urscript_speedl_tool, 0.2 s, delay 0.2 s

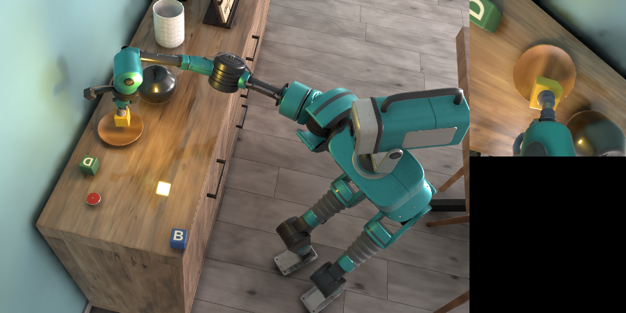R -252 987 794, -26 97 2, -57 -17 80, 0. Camera 1898, 7 83 56, 100 -8 0

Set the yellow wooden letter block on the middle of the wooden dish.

speedl(in_tool([-0.018, -0.013, 0.090, 0.02, -0.03, 0.00]), a=5)
rq_move(255)
